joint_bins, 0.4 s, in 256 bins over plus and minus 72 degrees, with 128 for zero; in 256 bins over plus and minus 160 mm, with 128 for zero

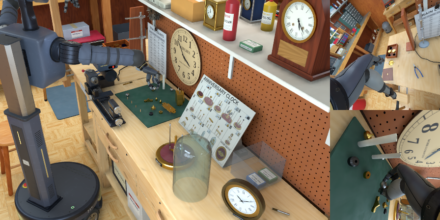R joints 73 43 -100 79 44 -103 81, 525 -426 57, -49 -37 -79, 60 -80 0, 9, tips 15 29 124, 16 62 125, 7 44 63, -10 42 57, -22 42 51. L joints 109 43 -72 102 78 -98 56, 541 175 456, 0 0 -100, -100 0 0, 96, tips 15 12 123, 21 -106 124, 4 -106 125, -13 -107 122, -28 -104 102. Torso joints 718. Base. Camera -1114 -1381 1111, 74 40 -54, 48 -88 0

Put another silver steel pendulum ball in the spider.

131 134 130 136 129 123 127 0 128 128 128 128 128 128 128 128 128 128 129 127 128 128 128 128 128 128 128 128 128 128 255 128 128 128 128 128 128 128 128 128 128 128 128 128 128 128 128 128 128 128
